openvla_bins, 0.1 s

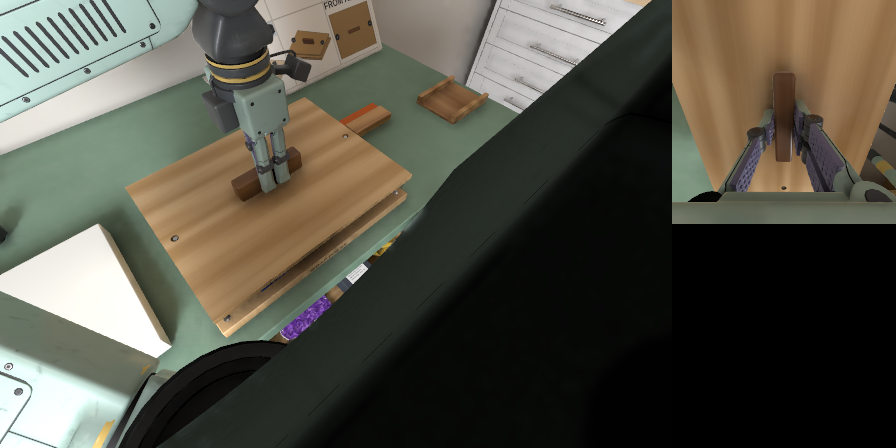R -100 -79 454, 0 56 83, 66 62 -42, 22. Base. Head -41 56. Camera 418, 0 -56 -83

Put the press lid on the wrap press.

128 130 131 128 128 128 23 128 128 128 128 128
